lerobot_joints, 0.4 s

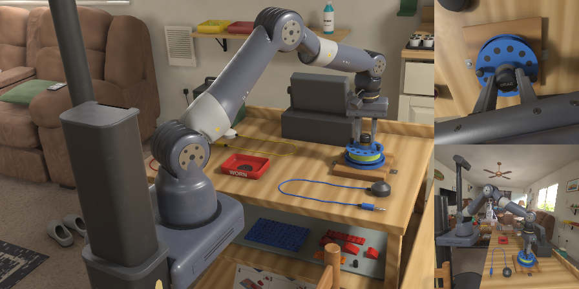R joints 27 58 54 0 69 139, 588 -268 103, 0 1 -100, -24 97 1, 30. Torso joints 552. Base. Camera -747 -672 751, 74 52 -43, 54 -84 -9
{"j1.pos": 27.0, "j2.pos": 57.5, "j3.pos": 54.0, "j4.pos": 0.3, "j5.pos": 68.8, "j6.pos": 138.8, "grip.pos": 28, "t1.pos": 551.8, "forward.pos": 0.0, "left.pos": 0.0, "turn_left.pos": 0.0}

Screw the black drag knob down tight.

{"j1.pos": 26.9, "j2.pos": 57.5, "j3.pos": 54.1, "j4.pos": 0.0, "j5.pos": 68.7, "j6.pos": 168.0, "grip.pos": 39, "t1.pos": 551.8, "forward.pos": 0.1, "left.pos": 0.1, "turn_left.pos": 0.0}
